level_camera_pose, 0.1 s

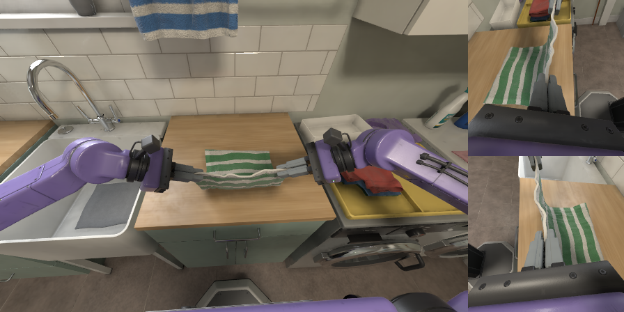R 129 358 267, -83 55 13, -5 -30 95, 7. L -96 358 254, 81 55 22, 5 31 -95, 6. Base. Head -3 48. Camera 569, 0 74 67, 100 0 0
R532589317417555513495470595007 L476589314581555522505531405006 B500500500 E500500

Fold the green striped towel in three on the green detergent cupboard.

R532581320417552519496460591008 L476581317580553528505541409000
